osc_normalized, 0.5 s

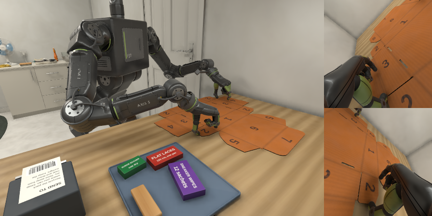R 499 -137 15, 18 7 -98, 67 72 18, 42, tips 16 7 117, 15 85 118, 6 44 74, -10 40 66, -21 39 60. L 494 266 14, 18 -2 -98, -85 51 -17, 41, tips 15 -9 117, 15 -86 118, 6 -44 74, -9 -40 66, -21 -39 59. Base. Camera 610 -737 349, -42 83 -38, 90 44 -3

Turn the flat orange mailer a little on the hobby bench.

[0.308, -0.066, 0.003, 0.000, 0.000, 0.000, 0.15, -0.007, 0.007, 0.006, 0.000, 0.000, 0.000, 0.000, 0.000, 0.000, 0.000, 0.000, 0.000, 0.000, 0.000, 0.000, -0.091, -0.117, 0.003, 0.000, 0.000, 0.000, 0.10, 0.007, 0.005, 0.005, 0.000, 0.000, 0.000, 0.000, 0.000, 0.000, 0.000, 0.000, 0.000, 0.000, 0.000, 0.000, 0.000, 0.000, 0.000]
